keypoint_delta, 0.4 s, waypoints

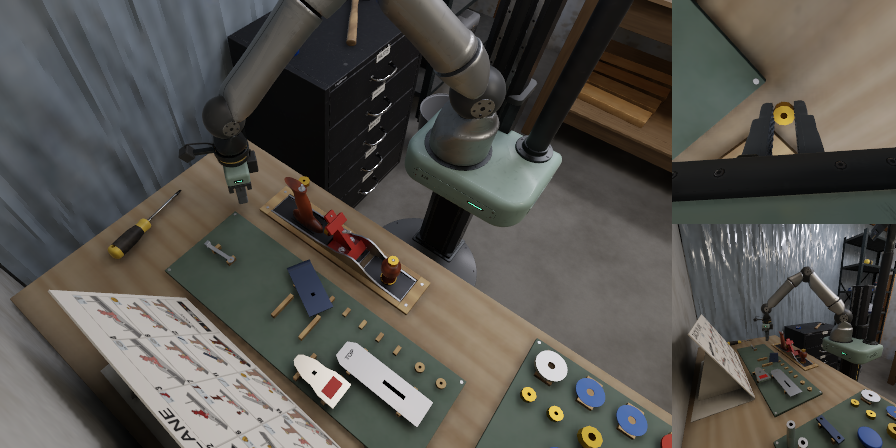R -192 776 623, 0 100 0, -28 0 96, 19. Base. Camera 1639, 2 82 57, 100 -3 0

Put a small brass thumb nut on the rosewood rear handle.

R586397474501500522498500479 B500500500
